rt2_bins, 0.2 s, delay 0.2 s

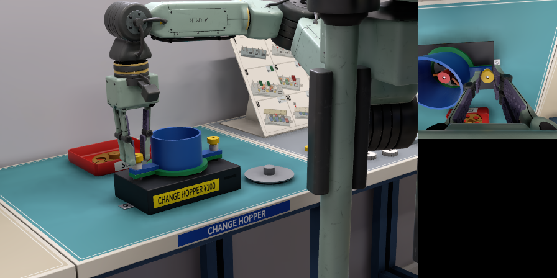R 524 322 104, 0 0 -100, -22 98 0, 23. Base. Camera -683 594 479, 91 -31 -28, -34 -94 -3

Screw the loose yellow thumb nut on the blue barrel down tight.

0 128 128 128 128 128 41 255 128 128 128
